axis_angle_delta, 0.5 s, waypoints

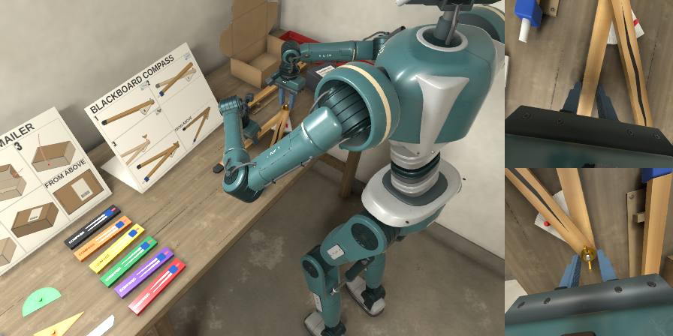R 510 -21 45, -1 0 -100, 97 24 -1, 31. L 460 176 20, 9 -41 -91, -97 -24 1, 29. Base. Camera -357 776 976, 54 -40 -74, -59 -80 0

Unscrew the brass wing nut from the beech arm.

right position: 0.0 0.0 -0.2; rotation: -0.55 -0.83 0.02 0.3; gripper: 0.0
left position: 0.0 -0.1 -0.7; rotation: 0.80 -0.61 0.02 0.5; gripper: 0.0
base: 0.0 0.0 0.0
